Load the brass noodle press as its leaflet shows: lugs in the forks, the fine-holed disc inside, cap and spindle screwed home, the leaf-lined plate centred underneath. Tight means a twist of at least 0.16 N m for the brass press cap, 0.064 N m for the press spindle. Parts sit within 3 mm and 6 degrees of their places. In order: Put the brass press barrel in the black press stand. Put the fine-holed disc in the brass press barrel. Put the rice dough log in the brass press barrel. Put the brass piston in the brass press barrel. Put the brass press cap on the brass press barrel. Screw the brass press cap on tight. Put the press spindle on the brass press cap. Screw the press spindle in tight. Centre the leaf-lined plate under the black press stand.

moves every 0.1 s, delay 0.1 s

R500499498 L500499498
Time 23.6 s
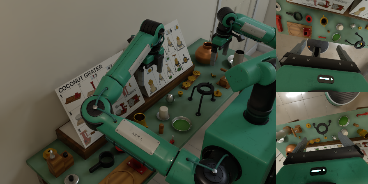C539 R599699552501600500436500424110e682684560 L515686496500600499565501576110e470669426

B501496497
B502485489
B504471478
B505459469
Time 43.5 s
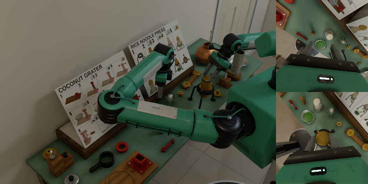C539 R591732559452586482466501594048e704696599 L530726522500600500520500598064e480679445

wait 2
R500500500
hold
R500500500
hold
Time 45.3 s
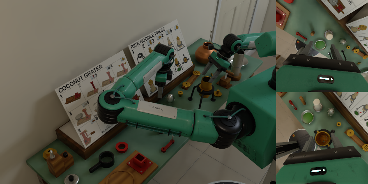C539 R591731559452586482466500594062e704696599 L531729524500600500519500598064e480681447

R515487517502500494492 L509543517e504515524
R524491528503500492500e515488496 L510546518e504518524
R531496535504500490492 L510545518
R533498539504500489500 L508538515501499500500
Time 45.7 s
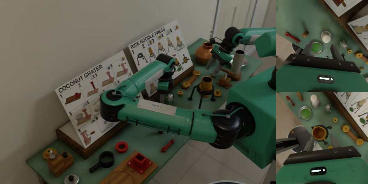C539 R599726569460591486466500594046e711691598 L534748532500600500518500598064e482688457

R533498539504500488492 L506529510
R532498539504500488500 L503515504
R533499539505500488500 L501505500
R534500540505500488500e512493495
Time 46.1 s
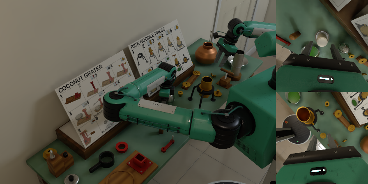C539 R613726586476597491466500594038e718689595 L536759536500600500517500598064e483693461

R533500540505500489500 L500499499
R532499540504500489500
R532499539504500489497
R527499533504500491500
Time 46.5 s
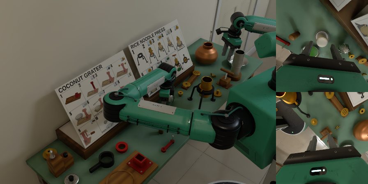C539 R627726604492600497466500594038e723688593 L536759536500600500517500598064e482693461

R520498524503500494500
R511498513
R503499504501500499500
hold
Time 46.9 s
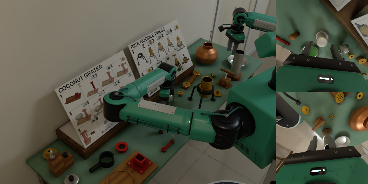C539 R635726613499600500466500594035e724688592 L536759536500600500517500598064e482693461

hold
hold
hold
L500510499
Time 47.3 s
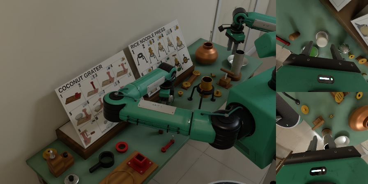C539 R635726613500600500466500594035e724688592 L536759536500600500517500598064e482693461

L499520499500500501500
L499523499
L500520499
L501511499
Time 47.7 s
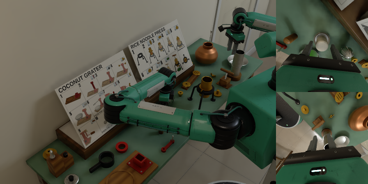C539 R635726613500600500466500594035e724688593 L536768536499600500517500598064e483698462

L500503499
L500499499
L500499498500500500481
hold
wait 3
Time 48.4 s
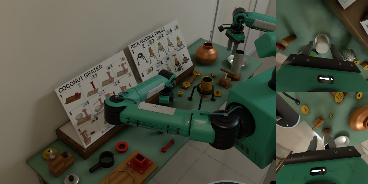C539 R635726613500600500466500594035e724688593 L536769536499600500517500598064e483698462

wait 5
L500499499500500500497
hold
L500499499500500500497
L500499499500500500497
L500499499500500500497
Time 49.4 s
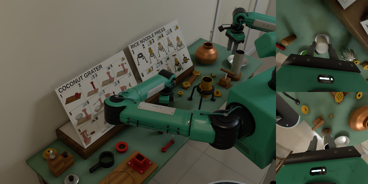C539 R635726613500600500466500594035e724688593 L536769536499600500517500598042e483698462

L500499499500500500497
L500500499500500500497
L500500499500500500497
L500499499500500500497
L500495499501500500497e500495500
L501487500501500500497
R501499498 L506480501500500500497
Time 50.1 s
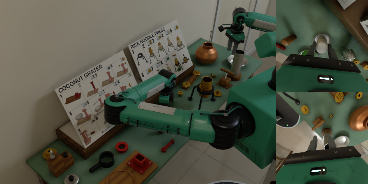C539 R635726614500600500466500594035e724687592 L536767536499600500517500598040e483696461

L515479504
L525476508500500500497
L532469511
L534462511500500500497
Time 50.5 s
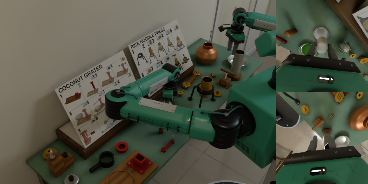C539 R635726613500600500466500594035e724687592 L544758538500600500517500598040e486691469

L531459510
L528457510500500500497e515476526
L526455510e515473523
L526455510500501500497
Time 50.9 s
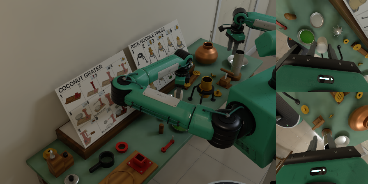C539 R635726613500600500466500594035e724687592 L557740543499600500518500598039e492681480

L528456511
L530461513
L535466515
L540478516
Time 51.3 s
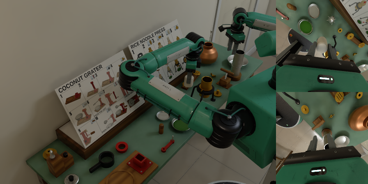C539 R635726613500600500466500594035e724687592 L570722549499600500519501598039e501672492

L544491517
L542501516e531496531
L535505513e526498524
L523505508
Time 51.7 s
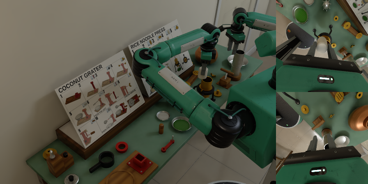C539 R635726614500600500466500594035e724687592 L588719557499600499519501598039e514669505

hold
hold
L499499498
hold
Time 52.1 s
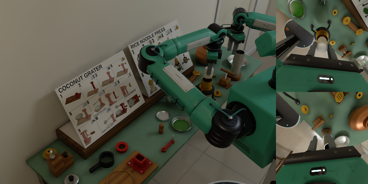C539 R635726613500600500466500594035e724687592 L592720558499600500519501598039e516669506

hold
R500499499
L499498498
hold
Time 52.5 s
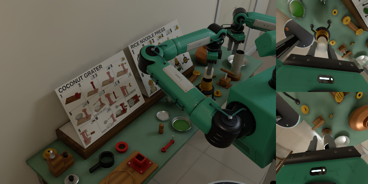C539 R635726613500600500466500594035e724687592 L592721559499600500519500598039e516669506

hold
L500499498
hold
L500500498
L499505499
L499511499
